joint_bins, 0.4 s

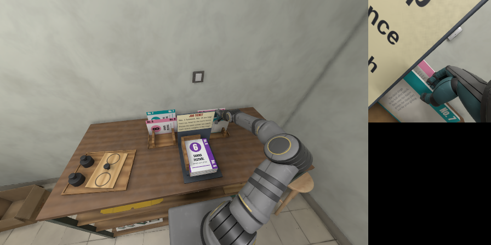R joints 66 48 57 90 -48 13 6, 621 -181 147, 29 0 -96, 96 -1 29, 13, tips 13 26 104, 18 52 105, 4 52 105. Torso joints 576. Base. Camera 22 144 695, 73 -13 -67, -17 -99 0

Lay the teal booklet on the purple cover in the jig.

128 128 128 128 128 128 128 26 128 129 128 128 124 128 128 125 128 128 128 128 128
